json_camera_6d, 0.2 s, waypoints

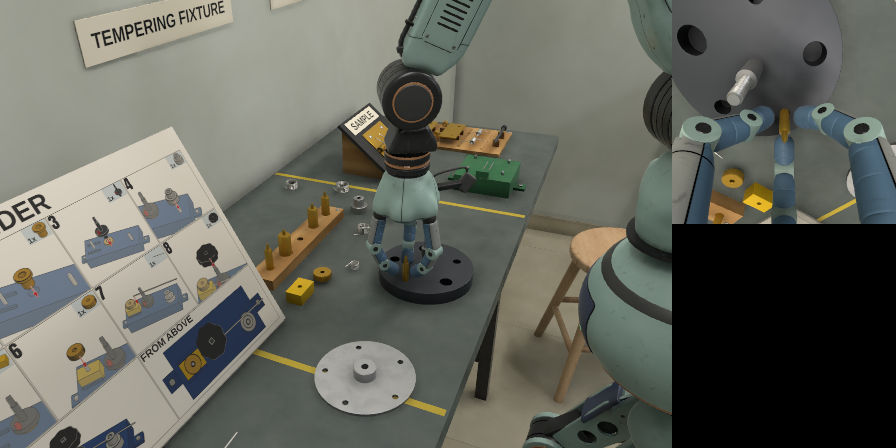R 101 57 827, 5 87 49, -24 49 -84, 20, tips 0 -18 147, 16 9 146, -15 9 146. Base. Camera 1357, -4 -87 -49
{"arm": {"position": [0.101, 0.057, 0.827], "rotation": [0.969, 0.080, -0.234, -0.243, 0.489, -0.838], "gripper": 0.020, "thumb": [0.000, -0.018, 0.147], "index": [0.016, 0.009, 0.146], "middle": [-0.015, 0.009, 0.146]}, "base": [0.000, 0.000, 0.000]}

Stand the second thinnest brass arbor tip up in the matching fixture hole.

{"arm": {"position": [0.100, 0.044, 0.820], "rotation": [0.969, 0.080, -0.234, -0.243, 0.489, -0.838], "gripper": 0.020, "thumb": [0.000, -0.020, 0.147], "index": [0.017, 0.010, 0.146], "middle": [-0.017, 0.010, 0.146]}, "base": [0.000, 0.000, 0.000]}
